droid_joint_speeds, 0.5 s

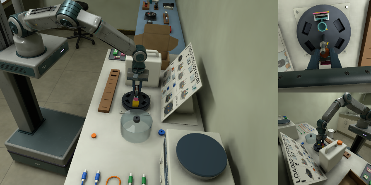R joints 19 64 33 70 143 -55 98, 698 -18 90, 0 -1 -100, -98 -20 0, 23. Torso joints 582. Base. Camera 903 -927 857, -16 75 -65, 97 25 6

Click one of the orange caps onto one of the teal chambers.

[0.00, -0.01, 0.00, 0.02, 0.00, 0.01, 0.01, 1.00, 0.001, 0.000, 0.000, 0.000]
